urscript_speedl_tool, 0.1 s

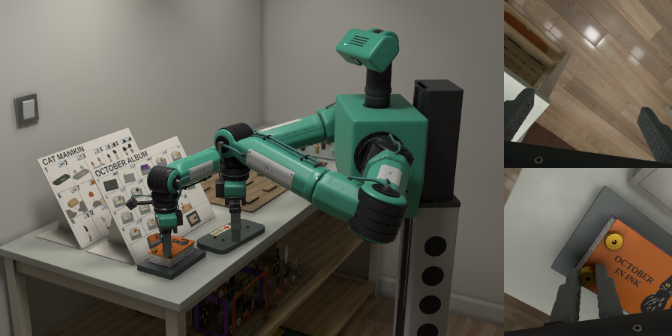R -237 806 1680, -1 100 0, -26 0 97, 16. L -39 624 1431, 0 100 0, 2 0 -100, 110. Base. Camera 876, 0 32 95, 100 0 0

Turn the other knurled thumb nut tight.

speedl(in_tool([0.000, 0.000, 0.000, 0.00, 0.00, 2.07]), a=5) # right
rq_move(230) # right
speedl(in_tool([0.000, 0.000, 0.000, 0.00, 0.00, 0.00]), a=5) # left
rq_move(0) # left
set_base([0.000, 0.000, 0.00])
